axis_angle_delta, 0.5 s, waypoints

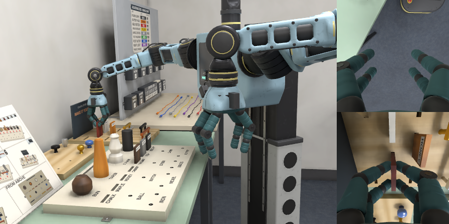R 374 -604 886, 0 -1 -100, -82 58 0, 1, tips 19 -7 130, 19 10 131, -19 10 130, -19 -8 130. L 303 360 1013, 0 0 -100, -100 0 0, 60, tips 18 38 131, 19 -38 131, -19 -38 131, -19 38 131. Base. Camera 688 984 1238, -38 -91 -19, -92 39 -4

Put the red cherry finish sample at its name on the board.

right position: -2.5 17.9 8.7; rotation: 0.96 0.27 -0.11 0.4; gripper: 0.1; thumb: -0.1 2.3 -1.4; index: 0.0 -3.6 -2.6; middle: 0.0 -3.4 -2.4; ring: 0.0 3.3 -2.4
left position: 0.0 0.0 0.0; rotation: -1.00 -0.03 0.00 0.1; thumb: 0.0 0.0 0.0; index: 0.0 -0.1 0.0; middle: 0.0 0.0 0.0; ring: 0.0 0.0 0.0
base: 0.0 0.0 0.0
